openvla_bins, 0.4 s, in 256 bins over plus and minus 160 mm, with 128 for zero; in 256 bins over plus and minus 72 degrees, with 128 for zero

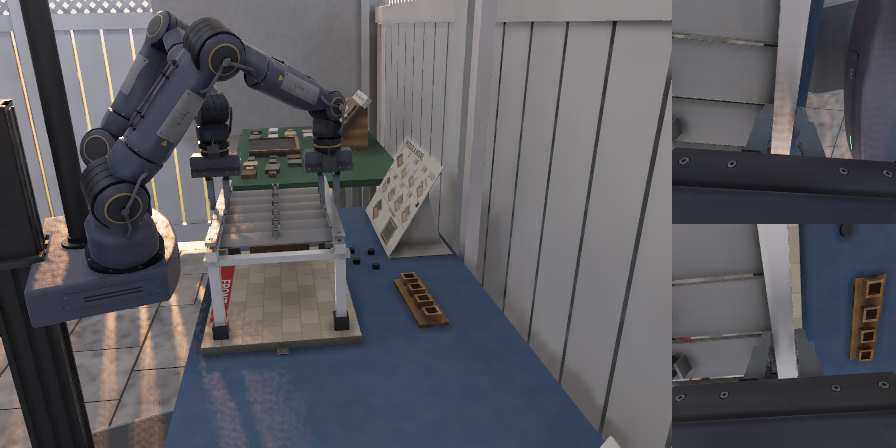R -16 -61 1290, 2 93 35, 99 -6 9, 22. L -275 -47 1265, 2 94 35, -99 6 -10, 22. Base. Camera 1428, -2 -94 -35

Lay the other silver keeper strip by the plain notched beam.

129 136 131 128 128 128 80 128 137 131 128 128 128 80 128 128 128
